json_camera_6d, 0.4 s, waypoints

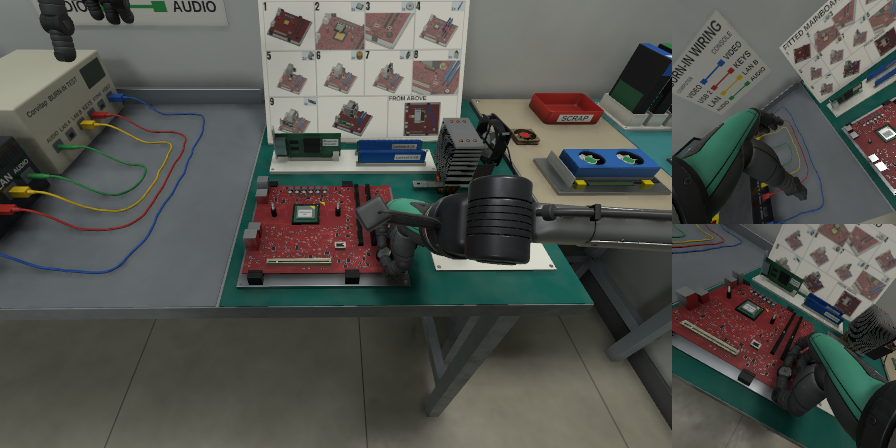R 69 49 484, -23 67 71, -8 -74 67, 6, tips 19 32 105, 18 62 107, 7 44 64, -10 43 58, -22 41 52. L -244 -199 335, -1 70 72, 2 72 -70, 96, tips 15 12 123, 21 -106 124, 4 -106 125, -12 -107 122, -28 -104 102. Base. Camera 402, 1 -70 -72
{"right": {"position": [0.069, 0.049, 0.484], "rotation": [-0.969, -0.096, -0.226, -0.083, -0.737, 0.671], "gripper": 0.006, "thumb": [0.019, 0.032, 0.105], "index": [0.018, 0.062, 0.107], "middle": [0.007, 0.044, 0.064], "ring": [-0.010, 0.043, 0.058], "little": [-0.022, 0.041, 0.052]}, "left": {"position": [-0.244, -0.199, 0.335], "rotation": [1.000, -0.012, 0.019, 0.022, 0.718, -0.696], "gripper": 0.096, "thumb": [0.015, 0.012, 0.123], "index": [0.021, -0.106, 0.124], "middle": [0.004, -0.106, 0.125], "ring": [-0.012, -0.107, 0.122], "little": [-0.028, -0.104, 0.102]}, "base": [0.000, 0.000, 0.000]}

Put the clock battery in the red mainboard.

{"right": {"position": [0.072, 0.051, 0.488], "rotation": [-0.994, 0.036, -0.102, -0.096, -0.730, 0.677], "gripper": 0.000, "thumb": [0.017, 0.035, 0.105], "index": [0.019, 0.059, 0.105], "middle": [0.007, 0.044, 0.065], "ring": [-0.010, 0.043, 0.057], "little": [-0.021, 0.041, 0.052]}, "left": {"position": [-0.243, -0.199, 0.336], "rotation": [1.000, -0.012, 0.019, 0.022, 0.717, -0.697], "gripper": 0.096, "thumb": [0.015, 0.012, 0.123], "index": [0.021, -0.106, 0.124], "middle": [0.004, -0.106, 0.125], "ring": [-0.013, -0.107, 0.122], "little": [-0.028, -0.104, 0.102]}, "base": [0.000, 0.000, 0.000]}
